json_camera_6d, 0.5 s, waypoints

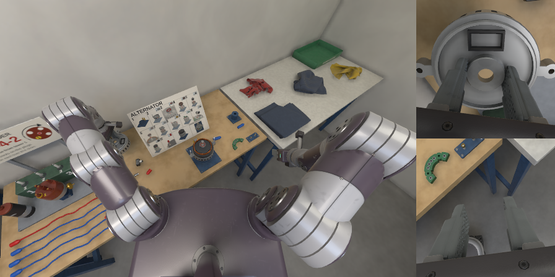R 340 66 730, 0 -4 100, 100 -1 0, 43. L -519 15 852, 0 53 85, 0 85 -53, 43. Base. Head 0 58. Camera 879, 0 -53 -85
{"right": {"position": [0.340, 0.066, 0.730], "rotation": [-0.013, -0.999, -0.038, 1.000, -0.013, 0.002], "gripper": 0.043}, "left": {"position": [-0.519, 0.015, 0.852], "rotation": [1.000, 0.004, -0.002, -0.005, 0.849, -0.529], "gripper": 0.043}, "base": [0.000, 0.000, 0.000], "head": [-0.001, 1.011]}

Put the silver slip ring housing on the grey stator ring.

{"right": {"position": [0.340, 0.066, 0.730], "rotation": [-0.013, -0.999, -0.038, 1.000, -0.013, 0.003], "gripper": 0.043}, "left": {"position": [-0.480, -0.041, 0.749], "rotation": [0.778, 0.531, -0.337, -0.629, 0.659, -0.413], "gripper": 0.033}, "base": [0.000, 0.000, 0.000], "head": [-0.001, 1.011]}
